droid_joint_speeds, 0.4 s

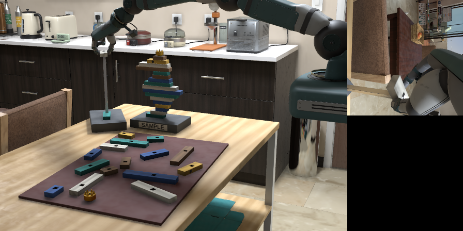R joints 2 62 38 31 -50, 886 -47 287, 33 -47 -82, 81 58 -1, 12, tips 14 28 124, 15 65 125, 6 45 63. Torso joints 688. Base. Camera -112 1377 526, 43 -86 -27, -90 -44 -1

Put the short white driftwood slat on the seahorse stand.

[0.00, 0.03, 0.03, -0.06, 0.00, 1.00, 0.003, 0.000, 0.000, 0.000, 0.000, 0.000, 0.000, 0.000, 0.000, 0.000, 0.000, 0.000, 0.000]
